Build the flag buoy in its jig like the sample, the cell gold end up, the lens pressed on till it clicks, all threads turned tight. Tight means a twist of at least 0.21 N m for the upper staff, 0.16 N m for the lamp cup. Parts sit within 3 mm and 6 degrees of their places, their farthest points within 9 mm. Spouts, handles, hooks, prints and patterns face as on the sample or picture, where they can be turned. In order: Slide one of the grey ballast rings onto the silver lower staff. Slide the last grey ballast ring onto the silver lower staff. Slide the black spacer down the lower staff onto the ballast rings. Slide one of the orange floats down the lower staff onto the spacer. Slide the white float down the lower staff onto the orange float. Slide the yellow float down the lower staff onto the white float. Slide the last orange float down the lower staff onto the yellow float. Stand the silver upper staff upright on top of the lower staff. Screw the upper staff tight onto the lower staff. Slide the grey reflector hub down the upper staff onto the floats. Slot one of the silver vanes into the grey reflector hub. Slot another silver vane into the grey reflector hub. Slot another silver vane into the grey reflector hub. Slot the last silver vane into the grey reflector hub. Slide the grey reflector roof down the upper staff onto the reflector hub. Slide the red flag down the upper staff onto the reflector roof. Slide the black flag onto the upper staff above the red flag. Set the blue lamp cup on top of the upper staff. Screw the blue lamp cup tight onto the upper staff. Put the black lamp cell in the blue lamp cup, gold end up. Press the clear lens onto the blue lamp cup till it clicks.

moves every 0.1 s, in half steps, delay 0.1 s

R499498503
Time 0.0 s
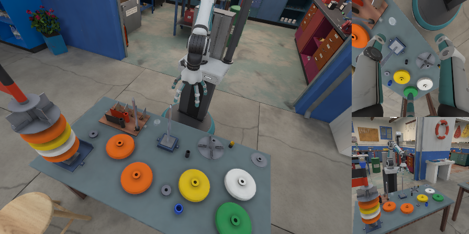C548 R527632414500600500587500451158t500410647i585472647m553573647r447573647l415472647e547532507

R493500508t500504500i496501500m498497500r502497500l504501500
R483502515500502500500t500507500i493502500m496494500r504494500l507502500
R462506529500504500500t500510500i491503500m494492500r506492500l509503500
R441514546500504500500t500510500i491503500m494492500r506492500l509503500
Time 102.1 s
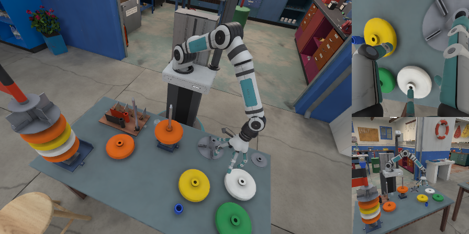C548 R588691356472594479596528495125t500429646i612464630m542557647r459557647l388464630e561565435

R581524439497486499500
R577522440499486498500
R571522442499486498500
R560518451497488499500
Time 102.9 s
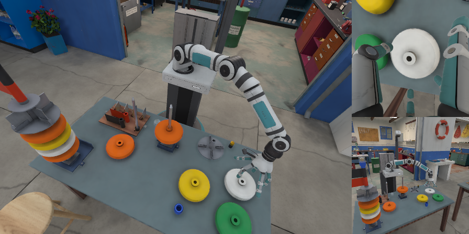C548 R614700335475594475595528510125t500429646i612464630m542557647r459557647l388464630e574597426

R504498498
hold
hold
hold
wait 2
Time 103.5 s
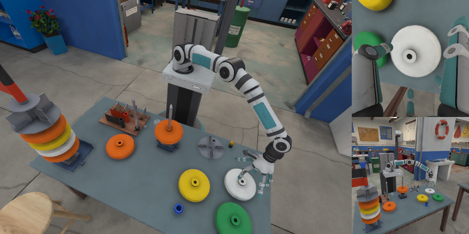C548 R615700334476594475596528511125t500429646i612464630m542557647r459557647l388464630e574600425

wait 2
R500506504
R502518506498500501500
R503528507
R502534506
R500534504
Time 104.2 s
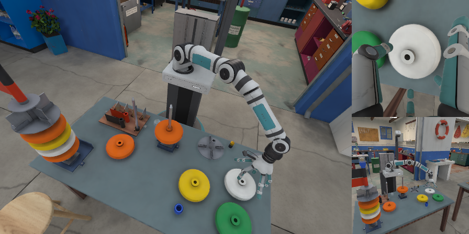C548 R615704335475593474595528511125t500429646i612464630m542557647r459557647l388464630e575602425

R499532503
R499528503
R499526503
R499518503
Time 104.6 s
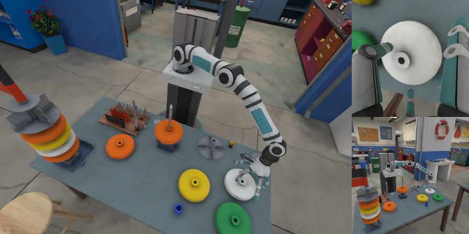C548 R616712335475593474595528511125t500429646i612464630m542557647r459557647l388464630e576607425

R499510503t500502500i501499499m499499500r500499500l499499499
R499506503t500505500m497496500r502496500
Rt500509500m495493500r504493500
Rt500510500i501500499m493492500r506491500l499500499
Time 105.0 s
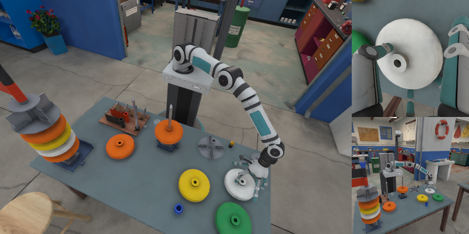C548 R616715335475593474595528511122t500431646i612463630m541556647r459556647l388463630e576610424

Rt500508500m493492500r507491500
Rt500494500m500501500r503496500
Rt500496501m500498500r501499500
Rt500502500i499500501m498496500r502498500l501500501
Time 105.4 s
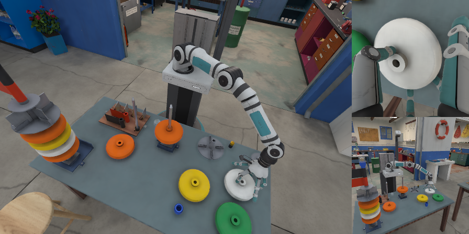C548 R616715335475593474595528511108t500437646i611464631m536550647r464549647l389464631e576611424

Rt500508500i495502504m495493500r504494500l505502504
R497496503t500508500i493502506l507502506
R497484503t500507500i494502505m495493500r504494500l506502505
R493468505i494502505r504494499l506502505
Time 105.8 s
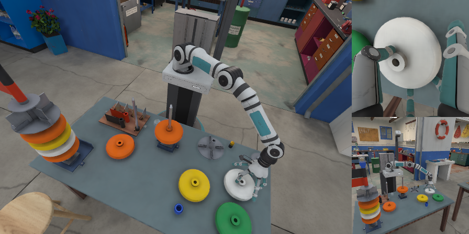C548 R615715335476593474595528511105t500437647i606466635m535548647r465548647l394466635e576610424

R478446515498502501500
R459430526500506500500m497495499
R443420534500508500500
R435420538501510502500
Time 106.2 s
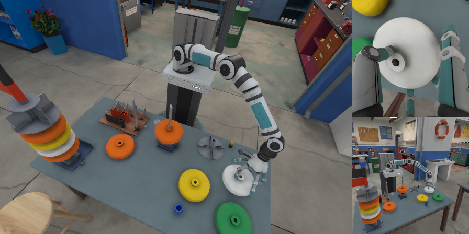C548 R610704338475593474596528508104t500436647i601467639m534548647r466547647l399467639e574596426

R434420540501512502500
R433420541501512502500
R432420539501510502500t500507500i499500501l501500501
R432420539501510502500
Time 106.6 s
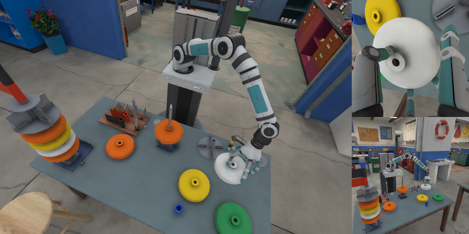C548 R595687347473593476596528500104t500436647i601467639m534548646r466547647l399467639e566574431

R432420539500512500500
R433420541500512500500
R434420540503512501500
R432420539503512501500
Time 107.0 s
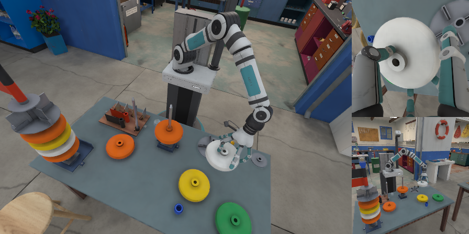C548 R581671355471593478596528493104t500436647i600467640m534548646r466547647l401467640e556557440

R432420539501510502500
R432420539501510502500
R433422541501512502500
R432422539501512502500m498494500r502493500
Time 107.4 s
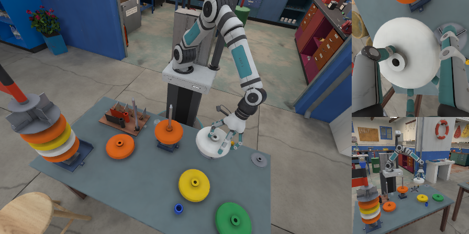C548 R565653364469593481595528484104t500436647i600467640m534548646r466547647l401467640e544542454

R434420538501510502500
R434418538500510500500
R433420541500512500500
R430424540501512502500
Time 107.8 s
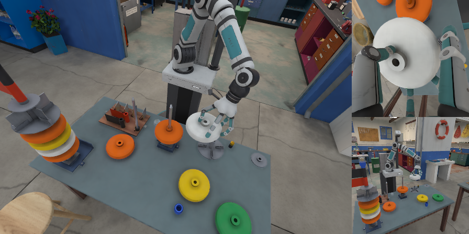C548 R553638371469593483594527478104t500436647i600467640m535547647r466547647l401467640e537536464

R427432543501510502500
R420440548501512502500
R413454551501512502500
R411470552501512502500
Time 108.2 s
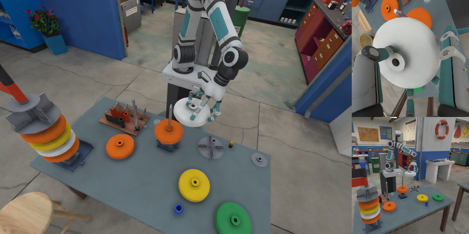C548 R536625380467593486591528470104t500436647i600467640m535547647r466547647l401467640e528531478

R414486553500510500500
R421496550500510500500
R437502541501508502500
R454502530501506502500
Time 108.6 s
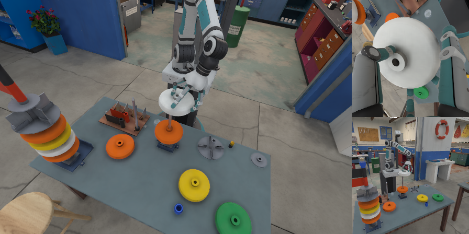C548 R519622391466593488589528464104t500436647i600467640m535547647r466547647l401467640e523529492

R471502519
R483500511
R492500506501502502500
hold
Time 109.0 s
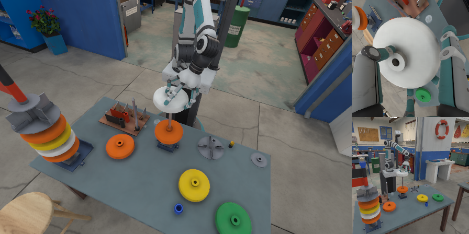C548 R513623394466593489588528462104t500436647i600467640m535547647r466547647l401467640e523529496

hold
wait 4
R498500501
hold
hold
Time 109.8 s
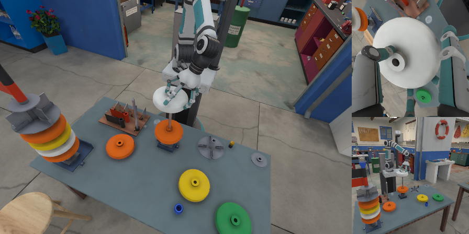C548 R513623394465593490588529462104t500436647i600467640m535547647r466547647l401467640e523529495

hold
R501506502501500497500
R503514503502500495500
R503520501
R501520502501500497500
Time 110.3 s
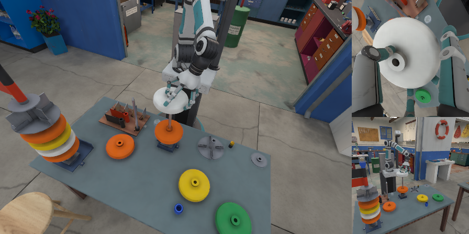C548 R514625394467594490588527462104t500436647i600467640m535547647r466547647l401467640e523529494

R499520503
R499520503
R498522501
R498528501
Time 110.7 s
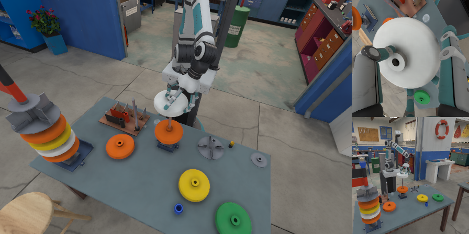C548 R514630394468594491589527462104t500436647i600467640m535547647r466547647l401467640e523529492

R499548503
R499568503
R498578501
R496582502
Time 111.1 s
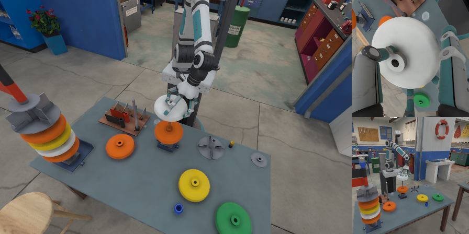C548 R514640394468594491589527462104t500437647i600467640m534547647r466547647l401467640e524530487

R497584503
R499584503
R499582503
R497576503
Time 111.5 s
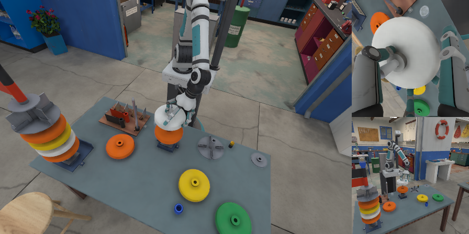C548 R514658394468594491589527462104t500437647i600467640m534547647r465547647l401467640e525531476

R497558503
R499540503
R499522503
R498510501
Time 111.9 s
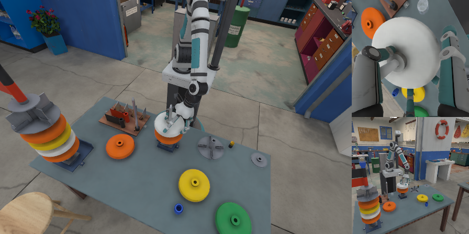C548 R514671394468594491589526462104t500437647i600467640m534547647r465547647l401467640e526534465

R496504502
hold
hold
hold
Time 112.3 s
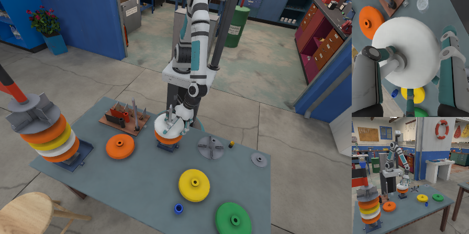C548 R514673394468594491589526462104t500437647i600467640m535547647r465547647l401467640e526535464

hold
R499498503t500503500m499498500r501496500
Rt500499500m500500501r500499500
Rm501500500r500501500
R499496503t500499500m501500500r500501500
R499484503t500499500m501501500r499501500
R499468503t500499500m501501500
R499450503t500495500i501500499m503504500r496504500l499500499
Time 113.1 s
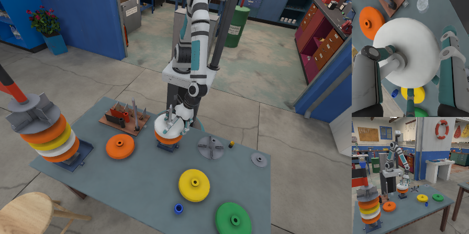C548 R514672394468594491589527462108t500435647i600467640m536549647r465549647l401467640e526535465

R506440504t500492500i507498495m506508500r494508500l493498495
R530448516t500494500i508498494l492498494
R553466530t500498500i508498494l492498494
R559482534l493498494
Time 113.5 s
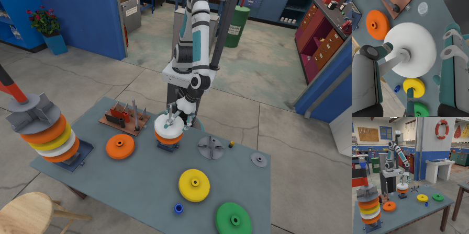C548 R517662395468594491589526462123t500428647i605466636m540555647r460555647l395466636e526532474

R553488530i504499497l494498494
R539494521i504498496
R522496512l497499497
R509498507i504499496l498499498
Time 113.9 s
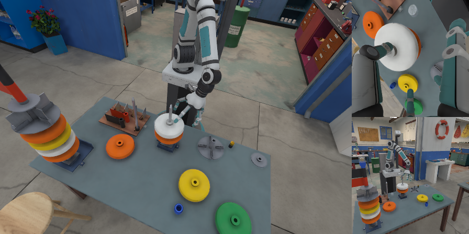C548 R528659401467594491588527462125t500429647i609465633m542557647r459557647l391465632e527531479

R504498505
Ri504499496l496499496
hold
hold
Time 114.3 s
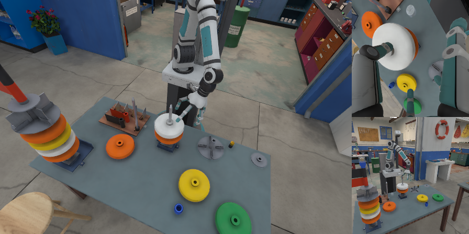C548 R530659402468594491589527462125t500429647i610465632m542557647r459557647l390465632e528531480

R502502490501496497500t500504500i503499497m498498500r501498500l497499497
R511506474501492497500t500507500m496495500r503495500
R523514451502484495500t500510500m495493500r505493500
R533520432502478490500t500509500m494492500r506492500
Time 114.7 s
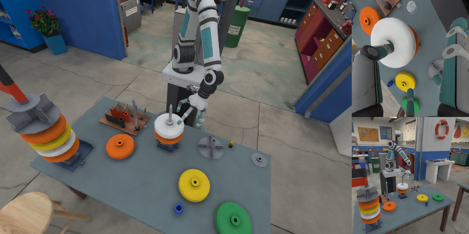C548 R532660398469595490590526466117t500434647i610465632m539554647r461554647l390465632e528531477

R535528418504476490500t500507500m493491500r507491500
R539532412504474490500t500505500m493491500r507491500
R539538410504470490500t500505500m493491500r507491500
R533544413504470488500t500506500m493491500r507491500
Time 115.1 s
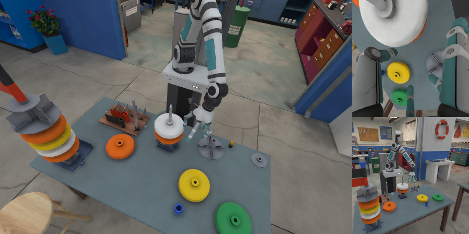C548 R540666380478597489597520484093t500443647i610465632m531543647r468543647l390465632e532536462

R525550414504470490500t500508500m493490500r507491500
R517554415506470489500t500509500m493490500r507490500
R508558414506470489500t500510500m497495500r503495500
R499560414506470489500t500511500m497496500r503495500
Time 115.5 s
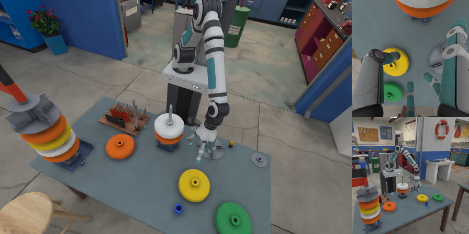C548 R546678362488599491599513507068t500453647i610465632m523532647r477532647l390465632e535546444

R491560415507470491500t500506500
R487560417507470491500t500506500
R487558421508470492500t500505498i502499498m497496498r503496498
R487552427508474492500t500502500i504498496m500499500r500500499l496498496
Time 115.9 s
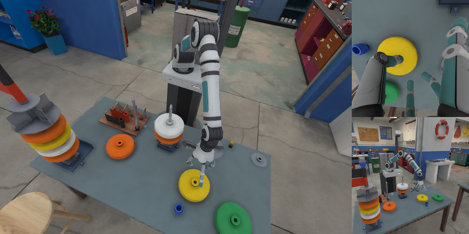C548 R544691343496600496595505529057t500463647i610465632m521529647r479529647l390465632e534562427

R490540444507478495500
R492530460503484497500i502499498l497499497
R496518476501490497500l499500499
R496508486l499500499
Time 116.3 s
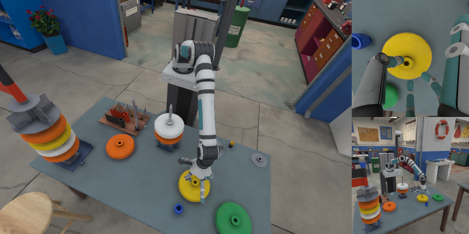C548 R543700332500600500590500543056t500464647i613463629m521529647r479529646l388463630e532578416

R498502494500498500500
R499500498
hold
hold
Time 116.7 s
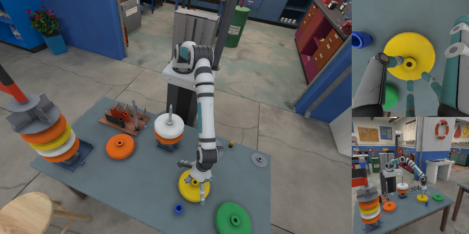C548 R543701330500600501589500545056t500464647i613463629m521529647r479529646l389464631e532582415

hold
hold
hold
R499496503
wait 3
R500510500
R500524500497500499500
R500536500
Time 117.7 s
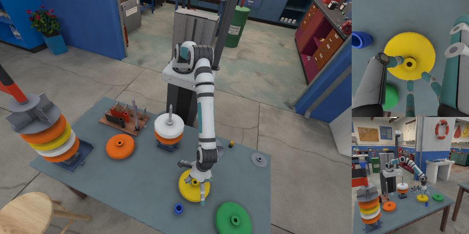C548 R543702330500600501590500545056t500464647i613463629m521529647r479529646l389464631e532582414

R498538501
R498528501
R499516503t500503500m498498500
R499506503t500506500m496495500r503497501
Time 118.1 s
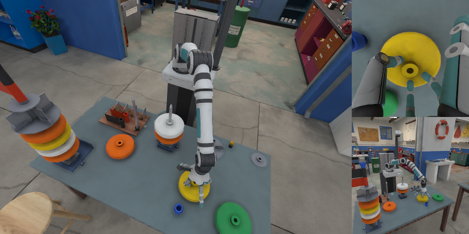C548 R543710330501600500590500545056t500464647i613463629m521529647r479529646l389464631e532587412

Rt500509500m494493500r505494501
Rt500506499m496495499r506491500
Rt500506500m496495500r503495500
Rt500505500m497496500r503495500
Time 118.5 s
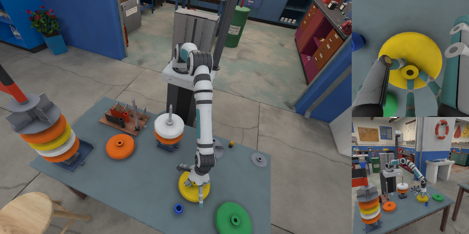C548 R543711330501600500590500545041t500472647i613463629m516523647r483524647l389464631e532588412

Rt500502499m499498499r502498499l499500499
R501498502t500505497i498501502m497496497r503496497l501500500
Rt500507496i494502506m496494496r504495496l504501504
R498496501t500505498i493502506m497496498r503497498l506502505
